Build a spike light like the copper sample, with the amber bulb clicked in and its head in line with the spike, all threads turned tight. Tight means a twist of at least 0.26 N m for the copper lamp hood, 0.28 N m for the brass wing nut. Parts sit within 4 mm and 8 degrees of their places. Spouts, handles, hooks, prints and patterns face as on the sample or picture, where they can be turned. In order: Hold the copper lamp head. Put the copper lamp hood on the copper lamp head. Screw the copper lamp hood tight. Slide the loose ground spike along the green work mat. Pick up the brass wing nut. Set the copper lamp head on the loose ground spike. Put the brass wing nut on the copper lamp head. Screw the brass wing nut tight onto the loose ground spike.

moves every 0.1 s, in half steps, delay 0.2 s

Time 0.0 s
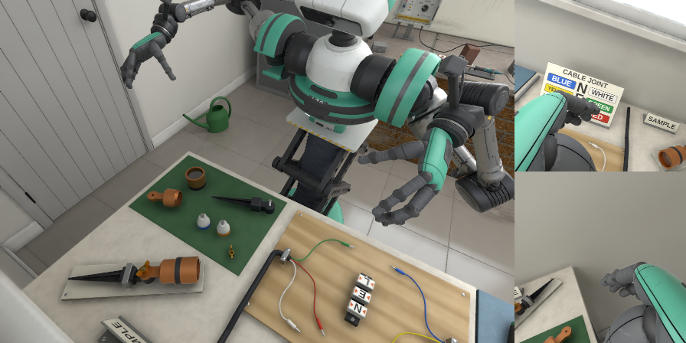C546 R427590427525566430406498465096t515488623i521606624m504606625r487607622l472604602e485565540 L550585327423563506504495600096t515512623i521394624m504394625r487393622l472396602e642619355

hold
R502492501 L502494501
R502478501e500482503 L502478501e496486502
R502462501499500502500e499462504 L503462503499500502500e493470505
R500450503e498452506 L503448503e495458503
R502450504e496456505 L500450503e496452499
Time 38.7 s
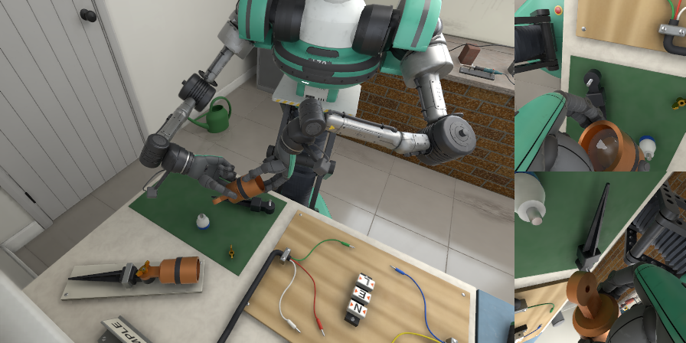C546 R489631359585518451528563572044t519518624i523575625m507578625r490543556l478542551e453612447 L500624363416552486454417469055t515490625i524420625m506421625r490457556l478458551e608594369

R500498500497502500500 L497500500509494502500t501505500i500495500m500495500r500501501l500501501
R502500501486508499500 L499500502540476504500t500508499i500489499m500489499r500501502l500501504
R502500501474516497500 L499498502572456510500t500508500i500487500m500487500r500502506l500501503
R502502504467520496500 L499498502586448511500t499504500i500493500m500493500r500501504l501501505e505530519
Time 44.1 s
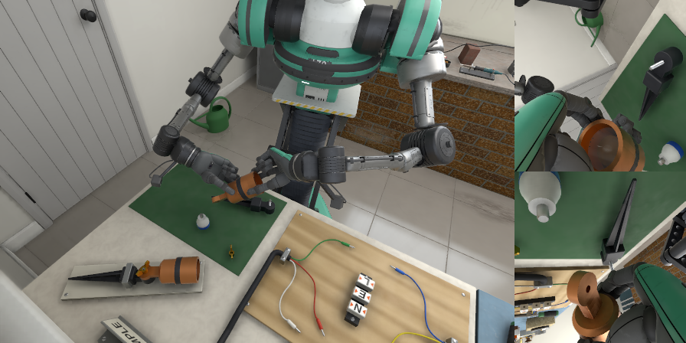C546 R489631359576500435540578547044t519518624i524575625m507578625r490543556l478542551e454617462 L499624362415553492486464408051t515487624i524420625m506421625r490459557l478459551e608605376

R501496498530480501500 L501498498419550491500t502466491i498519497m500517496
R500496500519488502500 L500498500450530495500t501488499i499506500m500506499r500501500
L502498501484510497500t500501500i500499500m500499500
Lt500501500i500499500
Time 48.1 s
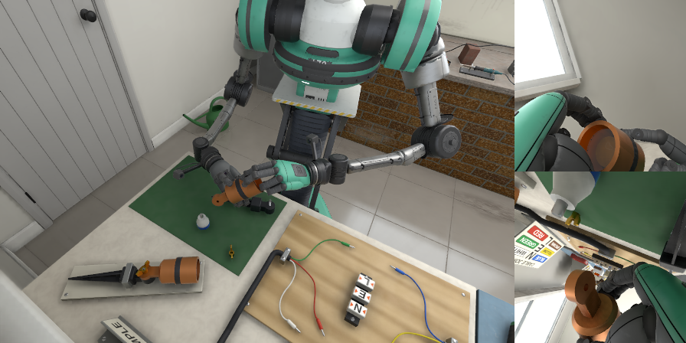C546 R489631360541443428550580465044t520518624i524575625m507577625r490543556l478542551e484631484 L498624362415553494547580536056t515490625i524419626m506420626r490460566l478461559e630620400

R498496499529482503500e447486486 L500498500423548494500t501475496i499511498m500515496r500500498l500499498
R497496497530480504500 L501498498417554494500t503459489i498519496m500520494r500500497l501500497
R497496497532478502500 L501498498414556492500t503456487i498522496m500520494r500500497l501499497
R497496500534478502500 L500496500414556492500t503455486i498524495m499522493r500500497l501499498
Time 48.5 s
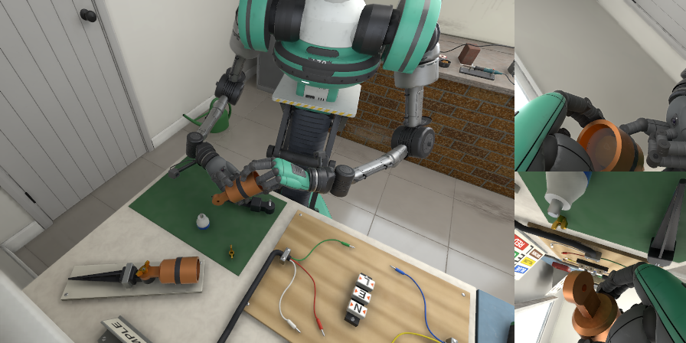C546 R489631360549455425551584483044t518518624i524575625m507578625r490543556l478542551e475628483 L498624363416553493554583488053t516489625i524420626m506421625r490460566l478461559e620626406

R497496500534480502500 L500496503414556492500t502456486r500500497l500500498
R497496500532480502500 L500498503414556492500r500500497l500500498e474452427
R498496499532478502500i498479495 L502498501414556492500r500500497l500500498
R498496496533478504500 L501498498414556492500
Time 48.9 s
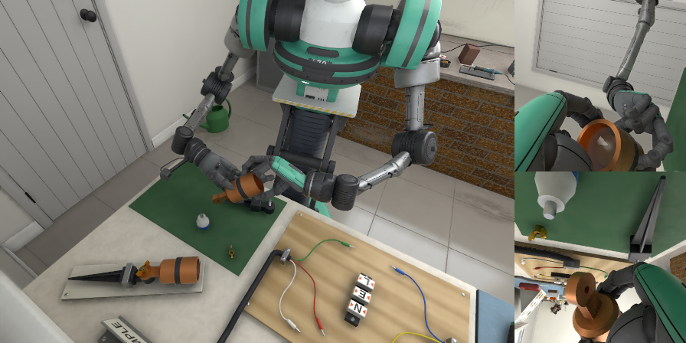C546 R489631360561475425550586512044t517518624i523575625m507578625r490543556l478542551e463624476 L498624362416553493538551423051t517487625i524420625m505422625r490460562l479460555e613619392

R498496496533478504500 L501498498414556492500r500499497l500499498
R498496499532478502500 L502498501412554491500
R498494499532478502500 L500496503414554492500
R498494499533478504500t504542485 L500496500414556492500t501456486r500499499l500499499
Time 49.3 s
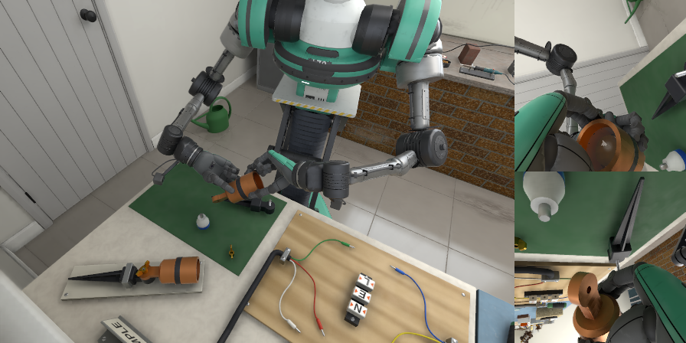C546 R489631359573493432544581539044t517518624i524575625m507578625r490543556l478542551e456619466 L498625362416553493501489401051t517487625i524420625m505422625r490460558l479460553e608609379

R500496497533478504500 L501498498414556492500
R500498497532480502500 L501498498415554490500
R500498497522486502500 L502498501439538492500m501522493r499499499
R500498500510492500500 L502498501474516497500
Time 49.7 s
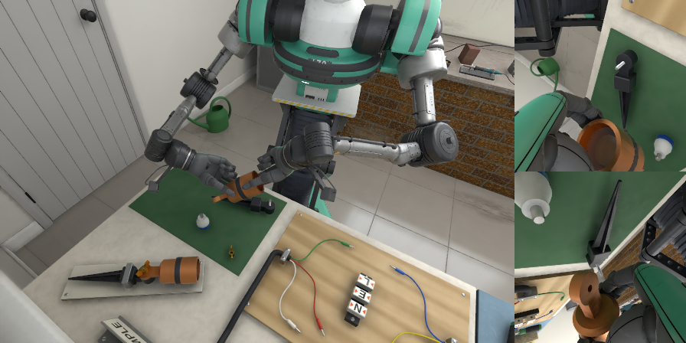C546 R489631360583510444534569563044t519518624i523575625m507578625r490543556l478542551e452613453 L498624362415553493464434435051t516487625i524420625m505422625r490459557l478458551e605600372

hold
Lt500456486r500499500
hold
R500500500506496502500 L500498500491506498500
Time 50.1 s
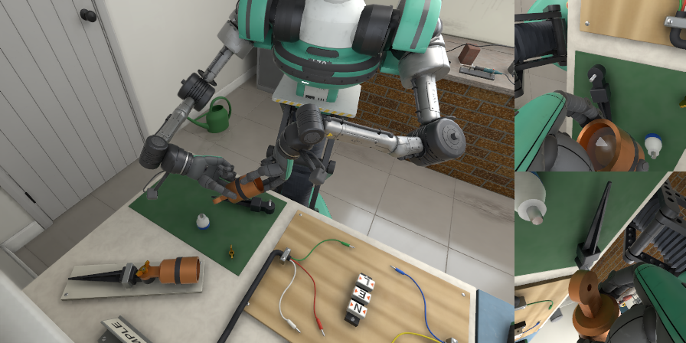C546 R489631359586515451530563572044t519518624i523575625m507578625r490543556l478542551e453611447 L498624362416553493453420462051t517487625i524420625m506422625r490458556l478458551e605597370

R500498500513492503500e490478477 L500498500478512498500
R500498500514492501500 L502498501480512499500
R499498502507494501500
hold
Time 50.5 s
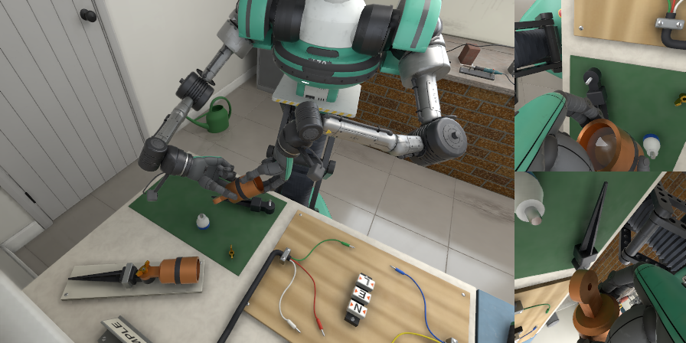C546 R489631359587518455527559576044t519518624i524575625m507578625r490543556l478542551e452609445 L498624362416553493451418471051t517487625i524420625m506422625r490457556l478458551e605596370

Rt504542485m498477492 L501498498
hold
R499500502503498500500e494492495 L501498498494504498500
R500498500507496501500e492486488 L501498498490506497500t499456486
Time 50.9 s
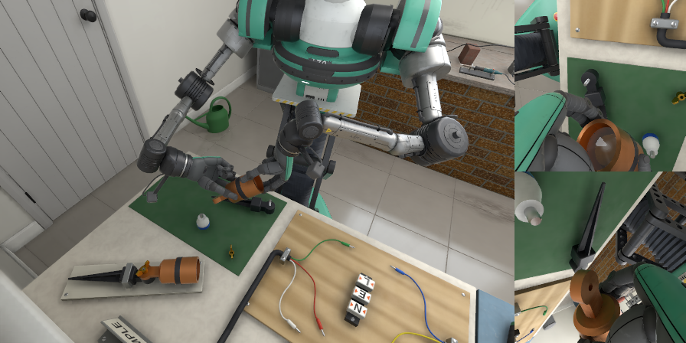C546 R489631359588519456526558577044t519518624i523575625m507578625r490543556l478542551e452608444 L498624363415553493451417473051t517487625i524420625m506422625r490457556l478458551e605596370

L500498500490506500500
R499498502504496501500
hold
hold
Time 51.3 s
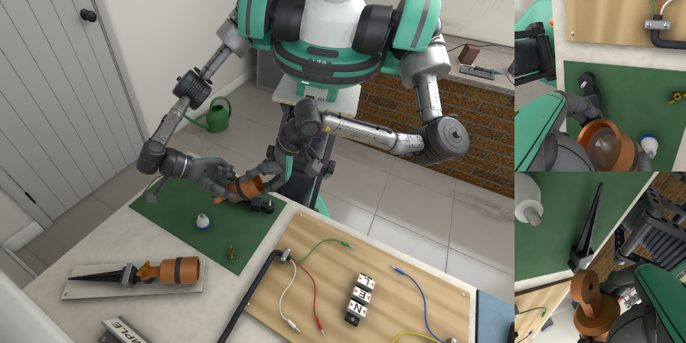C546 R489631359588520457525556579044t519518624i523575625m507577625r490543556l478542551e451607443 L498624362415553493450417478051t517487625i524420625m506422625r490457556l478458551e605595370

R502500501503496500500 L502498501494504498500
R500500500506496499500e496486489 L503498500491506498500
R499498502504496501500 L501498498
Lt498456486
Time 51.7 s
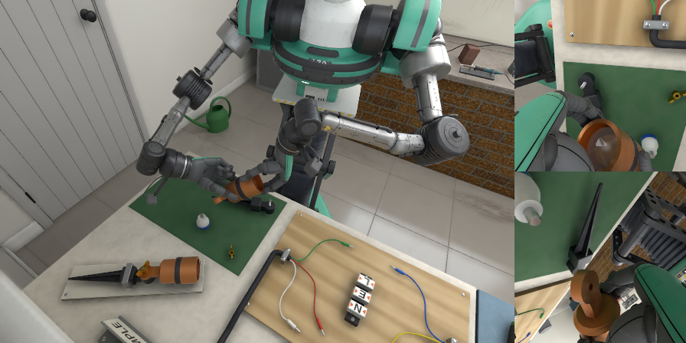C546 R489631359589520459524555580044t519518624i523575625m507577625r490543556l478542551e451606442 L498624363416553493449417480051t517487625i524420625m506422625r490457556l478458551e605595370

Rt505542485 L502500501496502499500
hold
R499500502
L501500498500500500500t497466492i499519497m500517496
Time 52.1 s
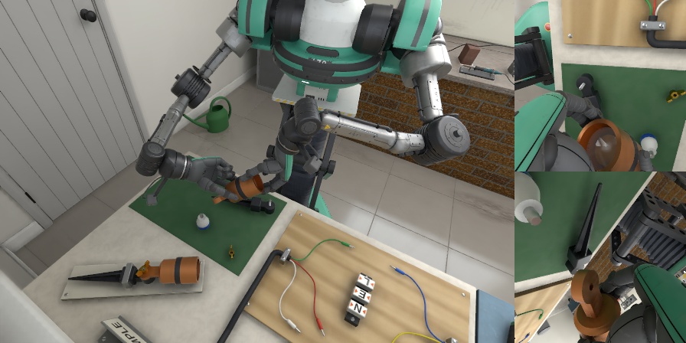C546 R489631359589521460524555580044t519518624i523575625m507578625r490543556l478542551e450605441 L498624363416553493449416482051t517487625i523420625m506422625r490457556l478458551e605595369

Rt500536486m499477491 L503502500506496499500t505488499i499505499m499506499
L504502501511494499500t507500501i499498500m499500500
L503502503510494500500t506500500i499497500m500499500
Rt496533487i498485496 L502500501507496501500t504500500i499496500m500498500
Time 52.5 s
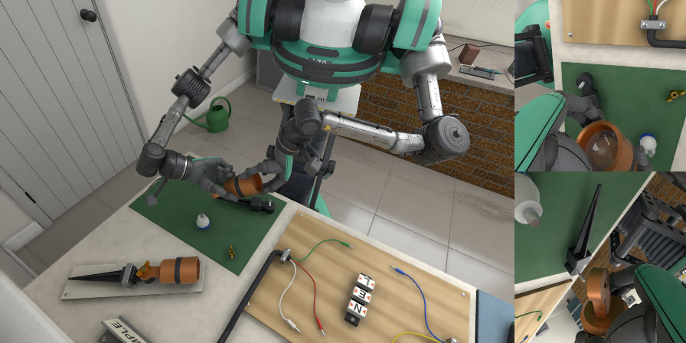C546 R489631360589521461523554581035t524524624i523570625m505576624r490543556l478542551e450605441 L498624362415553493450416479053t512489624i524421626m506422625r490457556l478458551e605595370

R500496500497502500500 L504498501510494500500t502499500i500496500m500497500
R502498501493506499500t494533487e486498517 L509496502516490500500t502503500i500494500m500494500r500501501l500501501
R500500503483512499500 L522488502523486500500t501507500i500490500m500489500r500502504l500500503
R499500504473516499500t493533487m501478492e477506556 L536476503529482503500t501512499i500486500m500485500r500501503l500501504
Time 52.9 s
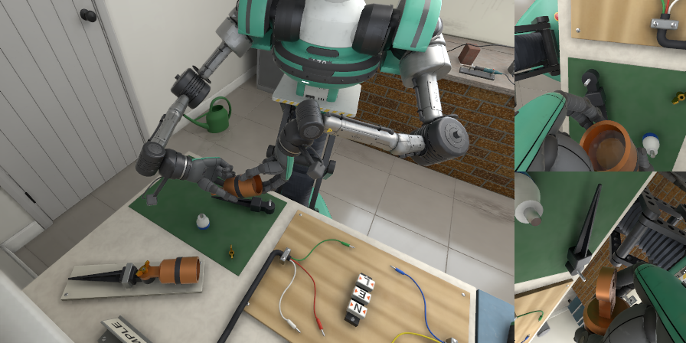C546 R489631359589521459524555580033t526525623i523570625m505575624r490543556l478542551e450605441 L499624362415553493451418470060t515493624i523417626m506419625r490457556l478458551e605596370

R499498504468520498500 L545470505533480504500r500501507
R501498506468520498500t492533487 L545470508530480504500t499504500i500496500m500495500l501503504
R502500504478512498500 L529482503519488502500t499499501i500501500l501502503
L510494500r500500502l501501503
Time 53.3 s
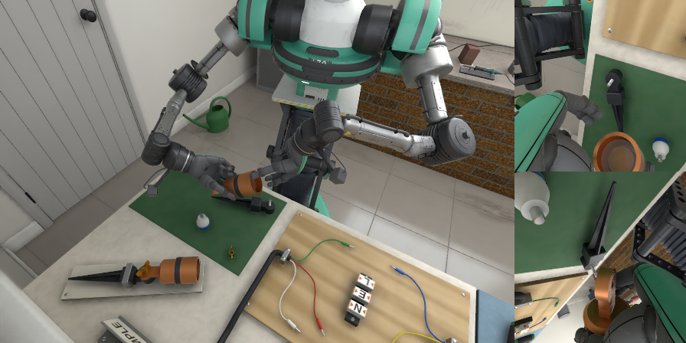C546 R489631359583511445533569564032t525525623i523569625m507574624r490544555l478542551e446606452 L506619363416553493458426447086t516505624i523402626m506404625r490459562l478459555e611597371

Rt491533487
R498498499 Lr500500501
R500498500 Ll500500501
hold
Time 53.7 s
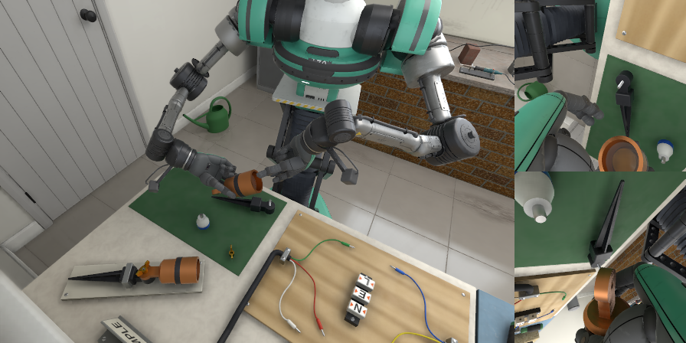C546 R489631359581507442536573559032t524525623i523569625m507574624r490544555l478542551e445607457 L509618363416553493460429442084t515503625i523404626m506404625r490460566l479461559e614597372

Li500499500m500501500
Rt491534486i499486496 Lt500502500i498497500m499514498
Lt500505499i495494499m499539482
Lt500508498i493493498m500545463
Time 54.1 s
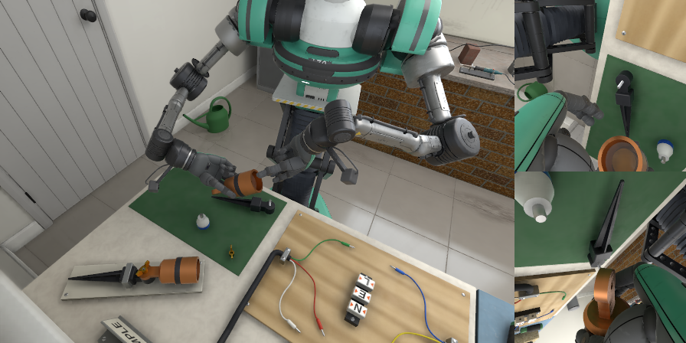C546 R489631360581507442536573559033t524525624i523569625m507574624r490544555l478542551e445607457 L509618363416553493460429442084t515503625i523403626m506405625r490460566l479461560e614597372

Rt491534486i499487496 Lt500507498i494494498m501533454
hold
Lt500502500
hold
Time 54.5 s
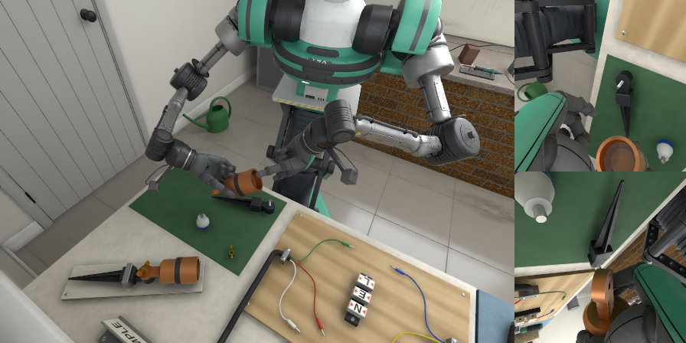C546 R489631359581507442536573559033t522524624i524568625m507574624r490544555l478542551e445607457 L509618363416553493460429442071t515511623i516395624m506455582r490460566l479461560e614597372

hold
hold
Rt491535486i498488497
hold
hold
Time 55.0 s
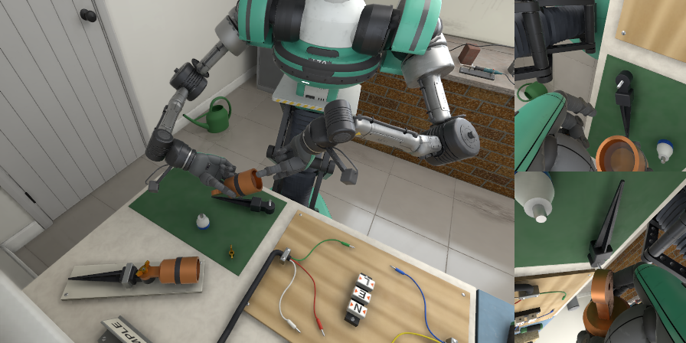C546 R489631359581507442536573559033t522524624i524568624m507574624r490544555l478542551e445607457 L509618363416553493460429442072t515512623i515394623m506457575r490460566l479461560e614597372

hold
hold
hold
hold
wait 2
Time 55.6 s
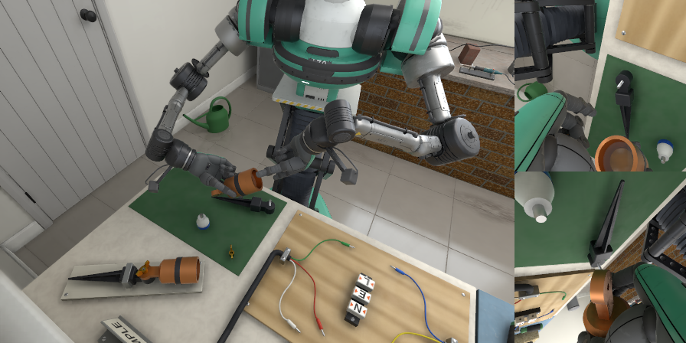C546 R489631359581507442536573559033t521524624i524568625m507574624r490544556l478542551e445607457 L509618363416553493460429442072t515512623i515394623m506457575r490460566l479461560e614597372

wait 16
Rt491535486m499480493
hold
hold
hold
hold
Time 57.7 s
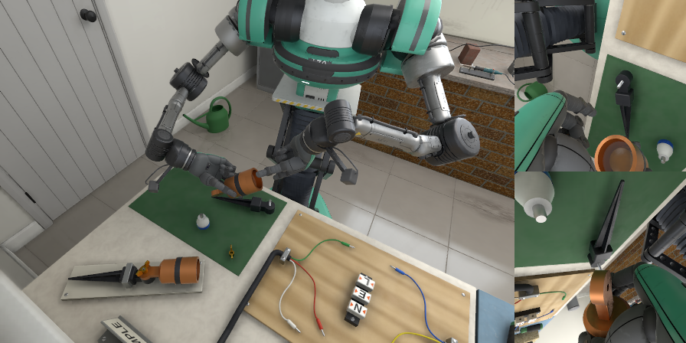C546 R489631359581507442536573559033t520523624i524568625m508574624r490544556l478542551e445607457 L509618363416553493460429442072t515512623i515394623m506457575r490460566l479461560e614597372

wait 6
Rt494536485i498489496
hold
hold
hold
hold
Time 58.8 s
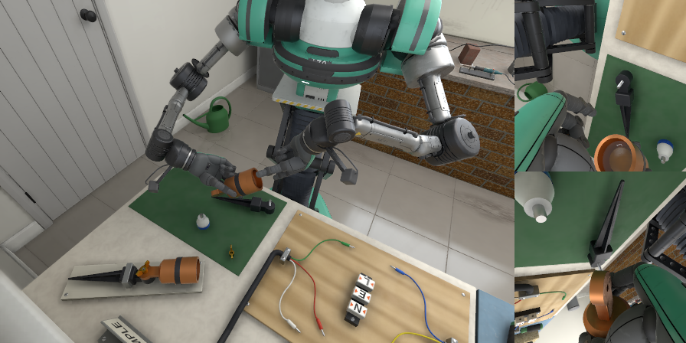C546 R489631359581507442536573559033t519523624i524568624m508574624r490544556l478542551e445607457 L509618363416553493460429442072t515512623i515394623m506457575r490460566l479461560e614597372

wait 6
Rt495535486i498489497m497479492
hold
hold
hold
hold
hold
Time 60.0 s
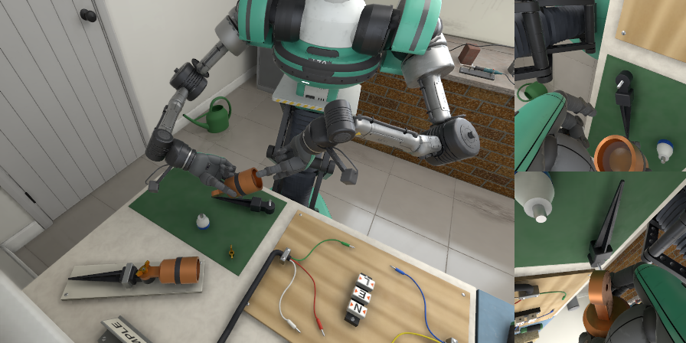C546 R489631359581507442536573559033t519523624i524568625m507574624r490544555l478542551e445607457 L509618363416553493460429442072t515512623i515394623m506457575r490460566l479461560e614597372

hold
hold
hold
hold
hold
hold
hold
hold
hold
hold
hold
hold
hold
Rt496536486
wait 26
Rt497536486
hold
R500500500497498500500 Lt500495501i500512502
R500500500489494501500 L502498501t500489501i500518502
R498500499480488502500 L502498501506492499500t500489501i500516501
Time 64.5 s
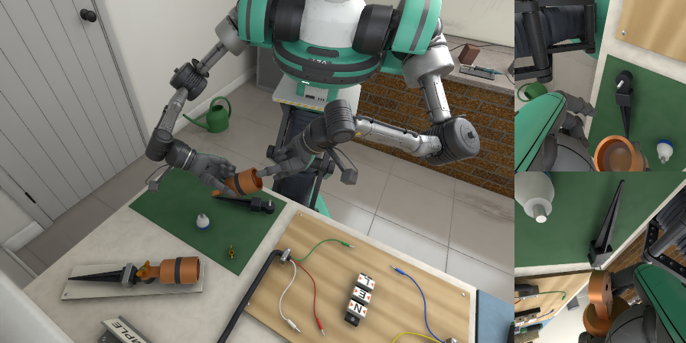C546 R489631359581507442536573559033t520524624i524568625m507574624r490544555l478542551e445607457 L509618363416553493460429442072t515512623i515394623m506457575r490460566l479461560e614597372

R497500500472482503500 L502498504513478500500t500488500i500512500
R496502499468480505500 L502500504516470500500t500488500i500505500
R496502499465480505500 L503500505518466500500t500488500i500505500
R494500501466480504500 L502500507520466501500t500495500i500506500m500500499
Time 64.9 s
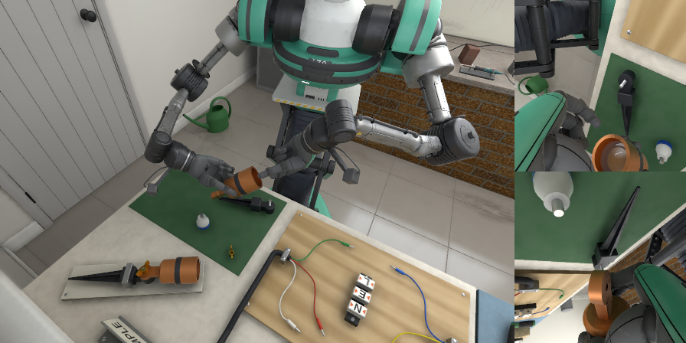C546 R489631360586501449530580551033t520524624i524569625m507574624r490544555l478542551e446608456 L509618363416554489464432436049t515499624i515414625m506457575r490460566l479461560e615598372

R494500501466480504500 L499502507519466502500t501484499i502520498m500500497r500500498l500499498
R494502501468480505500 L499504507517466501500t500498500i500501500m500499500r500500501l501500500
R494502501468480505500 L499506507518466500500m500500501r500500501
R494500501466480504500 L499506507518466500500r500500501l500500501
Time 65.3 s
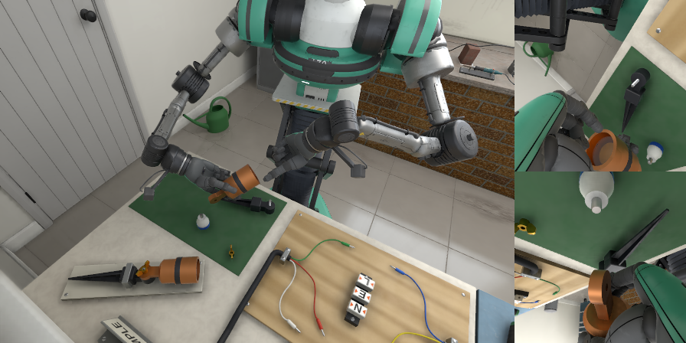C546 R488631360593492463521592533033t520524624i524569625m507575624r490544555l478542551e447609455 L509618364421556476482442421030t515486624i516425625m506457573r490460566l478461559e617600374

R494500501466480504500 L498506506517466501500t500502500
R494500501466480504500 L496508505517466501500
R493500502466480504500 L497508507517466501500
R493500502466480504500 L495506509519466502500
